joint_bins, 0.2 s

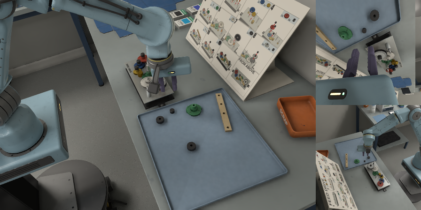R joints 34 30 20 96 -29 65 -98, 547 -178 108, 1 0 -100, -94 34 -1, 23. Torso joints 404. Base. Camera 396 -674 589, 16 67 -73, 92 -36 -12

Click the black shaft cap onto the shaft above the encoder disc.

129 135 126 131 129 116 131 80 128 128 128 128
